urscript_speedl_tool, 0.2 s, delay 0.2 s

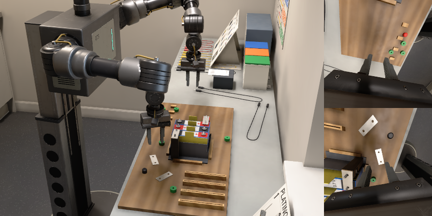R -31 897 1386, 0 100 0, -98 0 -22, 39. L 139 824 1761, 0 100 0, -98 0 18, 33. Base. Camera 1009, 0 48 88, 100 1 0

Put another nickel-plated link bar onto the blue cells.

speedl(in_tool([-0.002, 0.002, 0.029, 0.00, 0.00, 0.00]), a=5) # right
rq_move(165) # right
speedl(in_tool([0.000, 0.000, 0.000, 0.00, 0.00, 0.00]), a=5) # left
rq_move(178) # left
set_base([0.000, 0.000, 0.00])
